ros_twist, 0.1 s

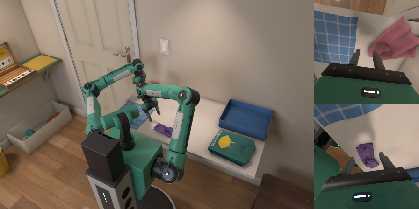R 425 57 865, -6 -38 -92, 99 -15 0, 78. L 631 298 890, 1 1 -100, 100 -4 1, 41. Base. Camera -604 -609 1952, 66 41 -63, 49 -87 -5

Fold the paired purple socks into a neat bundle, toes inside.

right_twist: {linear: {x: -0.031, y: 0.006, z: -0.207}, angular: {x: 0.00, y: 0.00, z: 0.00}}
right_gripper: {position: 0.078}
left_twist: {linear: {x: 0.000, y: 0.000, z: 0.000}, angular: {x: 0.00, y: 0.00, z: 0.00}}
left_gripper: {position: 0.041}
cmd_vel: {linear: {x: 0.000, y: 0.000}, angular: {z: 0.00}}
